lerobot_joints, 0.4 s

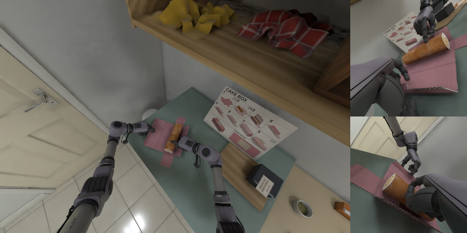R joints 2 -2 89 -132 60 104, 484 -36 41, 30 21 -93, 46 82 33, 0, tips 32 78 94, 26 111 121, 5 40 64, -11 37 59, -27 36 55. L joints 31 14 42 -108 75 78, 581 180 27, 13 -32 -94, -28 90 -34, 27, tips 16 -18 109, 23 -75 110, 5 -44 74, -11 -40 65, -27 -38 59. Torso joints 566. Base. Head 0 57. Camera 230 0 786, 54 0 -84, 0 -100 0
{"right_j1.pos": 1.9, "right_j2.pos": -1.8, "right_j3.pos": 89.2, "right_j4.pos": -131.6, "right_j5.pos": 59.8, "right_j6.pos": 103.9, "right_grip.pos": 0, "right_thumb_x.pos": 32.4, "right_thumb_y.pos": 78.0, "right_thumb_z.pos": 94.1, "right_index_x.pos": 26.5, "right_index_y.pos": 110.5, "right_index_z.pos": 121.3, "right_middle_x.pos": 5.0, "right_middle_y.pos": 40.4, "right_middle_z.pos": 64.0, "right_ring_x.pos": -11.2, "right_ring_y.pos": 37.3, "right_ring_z.pos": 58.7, "right_little_x.pos": -26.9, "right_little_y.pos": 36.4, "right_little_z.pos": 54.6, "left_j1.pos": 30.9, "left_j2.pos": 14.2, "left_j3.pos": 41.6, "left_j4.pos": -107.8, "left_j5.pos": 74.7, "left_j6.pos": 78.0, "left_grip.pos": 28, "left_thumb_x.pos": 15.9, "left_thumb_y.pos": -17.9, "left_thumb_z.pos": 109.4, "left_index_x.pos": 23.5, "left_index_y.pos": -75.1, "left_index_z.pos": 110.5, "left_middle_x.pos": 5.0, "left_middle_y.pos": -43.7, "left_middle_z.pos": 73.8, "left_ring_x.pos": -11.3, "left_ring_y.pos": -40.1, "left_ring_z.pos": 65.4, "left_little_x.pos": -27.1, "left_little_y.pos": -37.7, "left_little_z.pos": 59.2, "t1.pos": 566.4, "forward.pos": 0.0, "left.pos": 0.0, "turn_left.pos": 0.0, "pan.pos": -0.1, "tilt.pos": 57.3}

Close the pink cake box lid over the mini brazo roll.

{"right_j1.pos": 1.9, "right_j2.pos": -1.9, "right_j3.pos": 89.0, "right_j4.pos": -133.4, "right_j5.pos": 60.3, "right_j6.pos": 104.4, "right_grip.pos": 0, "right_thumb_x.pos": 32.8, "right_thumb_y.pos": 78.1, "right_thumb_z.pos": 94.6, "right_index_x.pos": 25.5, "right_index_y.pos": 99.0, "right_index_z.pos": 124.6, "right_middle_x.pos": 5.0, "right_middle_y.pos": 39.8, "right_middle_z.pos": 64.6, "right_ring_x.pos": -11.0, "right_ring_y.pos": 37.3, "right_ring_z.pos": 58.7, "right_little_x.pos": -26.9, "right_little_y.pos": 35.7, "right_little_z.pos": 55.1, "left_j1.pos": 30.4, "left_j2.pos": 13.9, "left_j3.pos": 42.0, "left_j4.pos": -107.9, "left_j5.pos": 74.4, "left_j6.pos": 78.1, "left_grip.pos": 34, "left_thumb_x.pos": 14.9, "left_thumb_y.pos": -13.6, "left_thumb_z.pos": 110.9, "left_index_x.pos": 23.4, "left_index_y.pos": -79.0, "left_index_z.pos": 111.8, "left_middle_x.pos": 5.0, "left_middle_y.pos": -43.7, "left_middle_z.pos": 74.5, "left_ring_x.pos": -11.3, "left_ring_y.pos": -40.1, "left_ring_z.pos": 65.6, "left_little_x.pos": -27.1, "left_little_y.pos": -37.8, "left_little_z.pos": 59.4, "t1.pos": 566.0, "forward.pos": 0.0, "left.pos": 0.1, "turn_left.pos": 0.0, "pan.pos": -0.1, "tilt.pos": 57.3}
